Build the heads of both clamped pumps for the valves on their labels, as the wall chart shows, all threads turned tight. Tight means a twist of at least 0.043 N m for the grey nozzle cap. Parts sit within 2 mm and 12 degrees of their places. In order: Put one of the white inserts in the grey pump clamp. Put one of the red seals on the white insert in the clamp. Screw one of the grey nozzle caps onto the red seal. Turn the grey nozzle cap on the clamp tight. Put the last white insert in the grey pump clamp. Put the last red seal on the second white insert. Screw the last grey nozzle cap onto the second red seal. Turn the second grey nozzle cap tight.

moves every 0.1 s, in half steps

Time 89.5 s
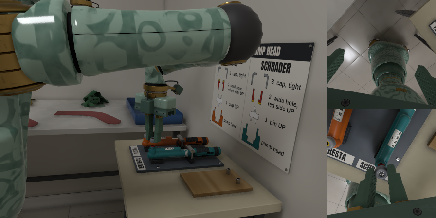C514 R497563411500600500581500442019e527491347 L430504462500600500576500435110e361464474

R498514500
R498514498
R500510498
R500506498
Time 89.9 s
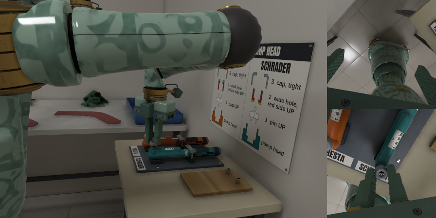C514 R497566411500600500581500442019e527493347 L430504462500600500576500435110e361464474

R500504500
R500504500
R500504500
R498504498
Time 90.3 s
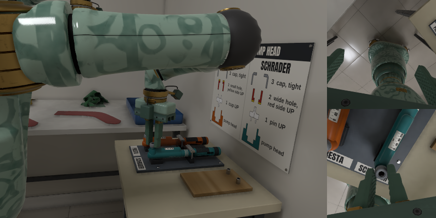C514 R497567411500600500581500442019e527494348 L430504462500600500576500435110e361464474

R498504498
hold
hold
hold
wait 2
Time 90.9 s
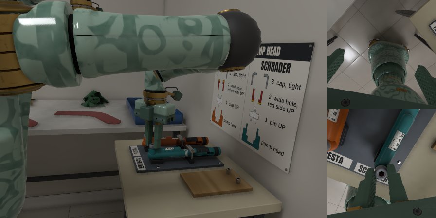C514 R497567411500600500581500442019e527494348 L430504462500600500576500435110e361464474

R500498500500520500500
R500500500500546500500
R500500500500572500500
R500500500500592500500
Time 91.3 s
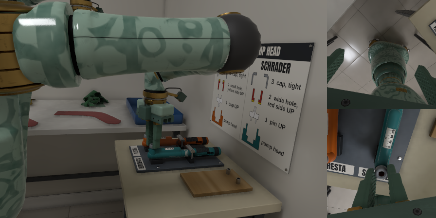C514 R497567411500600500559499419019e527495348 L430504462500600500576500435110e361464474

R500500500500602500500
R500500500502604500500
R500500500502606500500
R500502498500606500500
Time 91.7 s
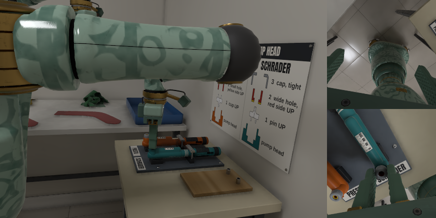C514 R497567411500600500485500401019e527500347 L430504462500600500576500435110e361464474

R500502498500604502500
R500500500500604502500
R500500498500604500500
R500502498500604500500
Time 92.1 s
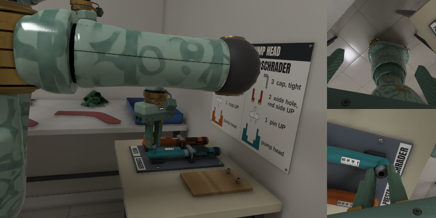C514 R497567411500600500420500440019e527504346 L430504462500600500576500435110e361464474

R500502498500606500500
R500502498500606500500
R500502498500604500500
R500502498500606500500
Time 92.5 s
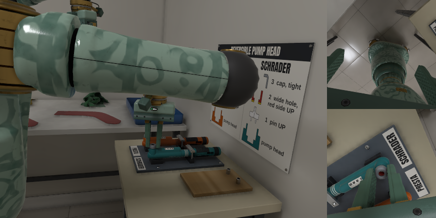C514 R497568411500600500401500515019e527509345 L430504462500600500576500435110e361464474

R500502498500604500500
R500500498500604500500
R500500498500606502500
R500500498500604502500
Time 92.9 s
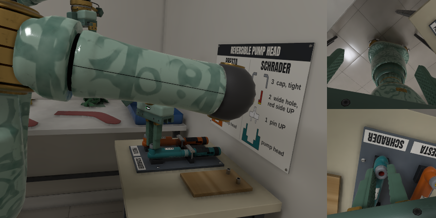C514 R497568411500600500441500581019e527514345 L430504462500600500576500435110e361464474

R500502498500604500500
R500502498500604500500
R500502498500606500500
R500502498500602502500
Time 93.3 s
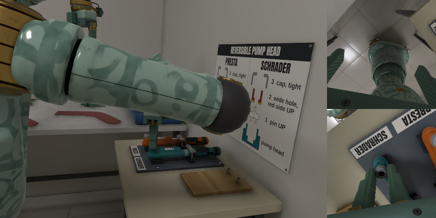C514 R497568411500600500516500599019e525520345 L430504462500600500576500435110e361464474

R500502498500580502500
R500500498500558500500e498504500
R500500498500530500500
R500500498500510500510
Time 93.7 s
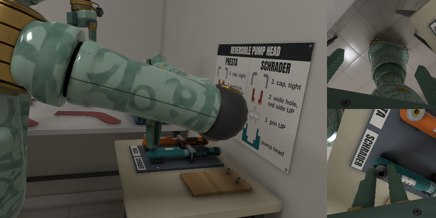C514 R497568411500600500557500582019e525522345 L430504462500600500576500435110e361463474

R500500498500502500508
hold
R500500500
R500500500500494500500
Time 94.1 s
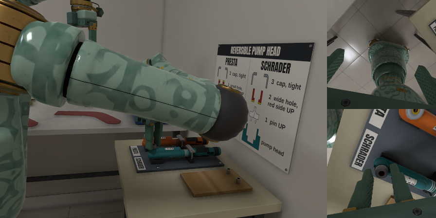C514 R497568411500600500558500581027e525522345 L430504462500600500576500435110e361464474

R500500500500478500500
R500498498500456498500
R500498498500428498500
R498498500500408500500
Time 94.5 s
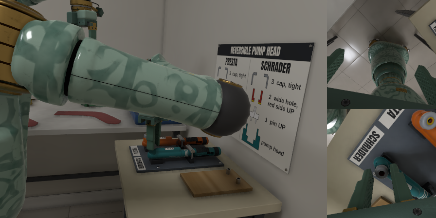C514 R497568411500600500529500596027e525520345 L430504462500600500576500435110e361463474

R498498500500398500500
R500498500500396500500
R500498500500396500500
R500498498500396500500
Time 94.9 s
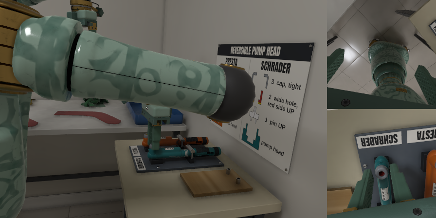C514 R497568411500600500454500589027e527513345 L430504462500600500576500435110e361463474

R500500498500396500500
R498500500500396500500
R498498500502394500500
R500498500502396500500
